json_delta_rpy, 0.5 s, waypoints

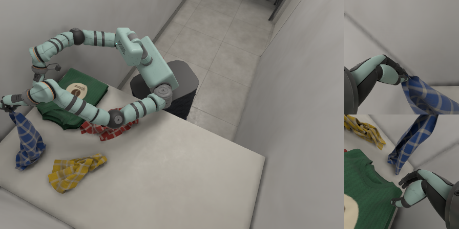R 692 -75 982, 0 0 -100, 81 59 0, 40, tips 12 13 105, 18 66 105, 4 66 105. L 788 100 1154, 53 -12 -84, -82 19 -55, 0, tips 13 -35 105, 18 -42 105, 4 -40 104. Base. Camera 463 703 1898, -30 -34 -89, -87 49 10

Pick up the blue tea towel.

{"right": {"position": {"x": 0.0, "y": -0.2, "z": -0.2}, "thumb": {"thumb_x": 0.1, "thumb_y": -0.3, "thumb_z": 0.0}, "index": {"index_x": 0.0, "index_y": 0.1, "index_z": 0.0}, "middle": {"middle_x": 0.0, "middle_y": 0.1, "middle_z": 0.0}}, "left": {"position": {"x": -23.0, "y": 27.8, "z": 180.9}, "rotation": {"roll": -5.7, "pitch": -24.1, "yaw": 2.9}, "thumb": {"thumb_x": 5.4, "thumb_y": -37.6, "thumb_z": -24.3}, "index": {"index_x": -2.3, "index_y": 22.2, "index_z": -13.3}, "middle": {"middle_x": 0.4, "middle_y": 11.0, "middle_z": -6.9}}, "base": {"forward": 0.2, "left": -0.1, "turn_left": 0.0}}
